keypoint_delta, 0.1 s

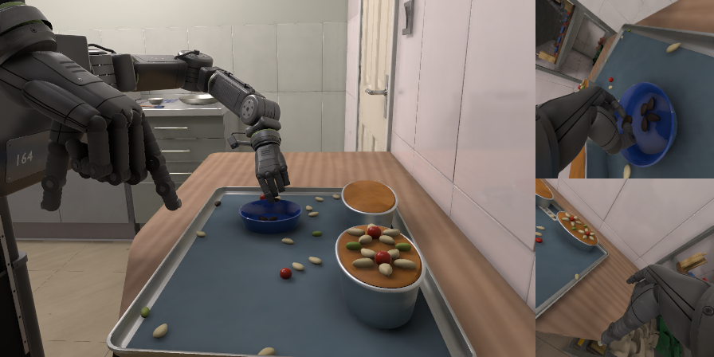R -128 108 322, 0 100 0, 100 0 -7, 61, tips 12 -11 103, 13 89 104, 5 36 62, -8 33 55, -18 33 50. L 6 295 840, 25 97 -2, 7 0 100, 4, tips 15 -27 90, 15 -50 92, 5 -37 57, -8 -35 51, -18 -33 46. Base. Camera 1273, -1 28 96, 100 2 0

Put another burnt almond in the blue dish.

R499500500t500501500i500499500m500500500l500500500 L516510492502499495503499504t500496499i500503499m500500499r500500499l500499499 B500500500
